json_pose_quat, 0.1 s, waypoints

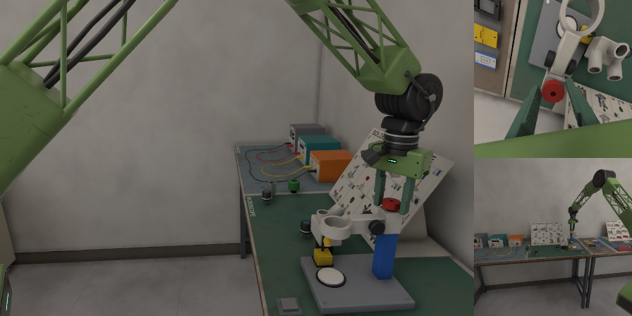R 912 -192 193, 0 0 -100, -11 99 0, 45. Base. Camera 307 -531 498, 51 81 -29, 84 -53 -2
{"arm": {"position": [0.912, -0.192, 0.193], "rotation": [0.001, 0.057, -0.998, -0.002], "gripper": 0.045}, "base": [0.000, 0.000, 0.000]}

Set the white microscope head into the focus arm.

{"arm": {"rotation": [-0.003, 0.056, -0.998, -0.001]}}
